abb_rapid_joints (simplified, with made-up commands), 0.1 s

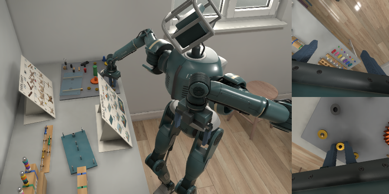R joints 100 130 -133 85 -94 55 -62, 42 -651 800, 0 0 -100, 36 -93 0, 20. L joints 139 57 -106 110 -57 106 -124, 358 261 1247, 0 0 -100, -4 100 0, 110. Torso joints 452. Base. Camera 926 625 1932, -54 -56 -63, -73 68 2
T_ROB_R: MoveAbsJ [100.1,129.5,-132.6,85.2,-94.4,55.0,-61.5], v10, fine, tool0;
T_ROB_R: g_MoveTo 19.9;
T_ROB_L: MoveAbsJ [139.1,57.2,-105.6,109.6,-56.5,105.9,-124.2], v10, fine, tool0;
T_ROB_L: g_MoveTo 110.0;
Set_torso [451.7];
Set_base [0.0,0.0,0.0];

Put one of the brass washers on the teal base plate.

T_ROB_R: MoveAbsJ [98.3,129.9,-130.5,86.6,-94.3,55.7,-61.0], v100, fine, tool0;
T_ROB_R: g_MoveTo 0.1;
T_ROB_L: MoveAbsJ [139.1,57.2,-105.6,109.5,-56.5,106.0,-124.3], v10, fine, tool0;
